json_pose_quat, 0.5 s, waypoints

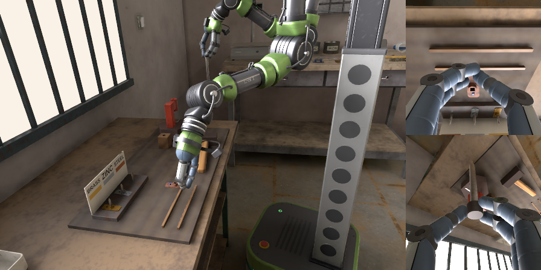R 469 42 1124, 13 37 -92, -92 40 2, 13, tips 0 -15 146, 12 15 146, -12 14 146. L 233 599 879, 19 7 -98, -21 98 3, 0, tips 0 8 145, 12 0 144, -12 -12 148. Base. Camera -143 1094 1300, 48 -77 -42, -86 -51 -6
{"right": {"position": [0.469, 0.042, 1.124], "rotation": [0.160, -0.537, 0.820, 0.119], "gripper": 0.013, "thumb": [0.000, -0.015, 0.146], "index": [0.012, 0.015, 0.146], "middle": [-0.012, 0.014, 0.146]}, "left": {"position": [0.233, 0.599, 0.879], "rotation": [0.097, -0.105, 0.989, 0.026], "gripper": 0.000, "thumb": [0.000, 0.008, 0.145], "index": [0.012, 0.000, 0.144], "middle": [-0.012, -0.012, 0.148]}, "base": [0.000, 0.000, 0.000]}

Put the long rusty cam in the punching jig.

{"right": {"gripper": 0.000, "thumb": [0.000, -0.005, 0.142], "index": [0.012, 0.004, 0.141], "middle": [-0.012, 0.007, 0.143]}, "left": {"position": [0.397, 0.518, 0.968], "rotation": [0.229, -0.263, 0.928, -0.130], "thumb": [0.000, -0.003, 0.140], "index": [0.012, 0.003, 0.143], "middle": [-0.012, 0.000, 0.143]}}
